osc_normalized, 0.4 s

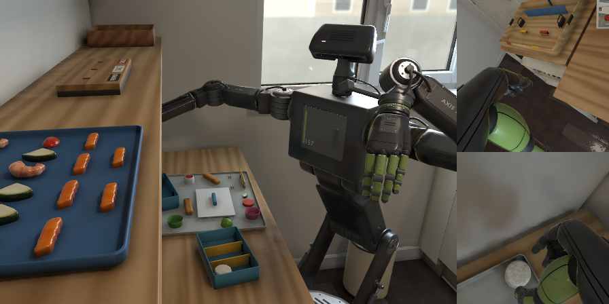R 488 -664 91, 34 10 -94, 10 -99 -7, 34, tips 15 13 124, 15 81 125, 6 44 74, -10 40 66, -21 39 59. L 376 333 375, -1 1 -100, -90 -43 0, 96, tips 15 12 123, 21 -106 124, 4 -106 125, -13 -107 122, -28 -104 102. Base. Camera 1046 678 740, -59 -71 -40, -77 64 0

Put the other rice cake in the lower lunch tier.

[0.053, -0.015, -0.172, 0.000, 0.000, 0.000, 0.28, 0.000, 0.000, 0.000, 0.000, 0.000, 0.000, 0.000, 0.000, 0.000, 0.000, 0.000, 0.000, 0.000, 0.000, 0.000, 0.000, 0.000, 0.000, 0.000, 0.000, 0.000, -1.00, 0.000, 0.000, 0.000, 0.000, 0.000, 0.000, 0.000, 0.000, 0.000, 0.000, 0.000, 0.000, 0.000, 0.000, 0.000, 0.000, 0.000, 0.000]
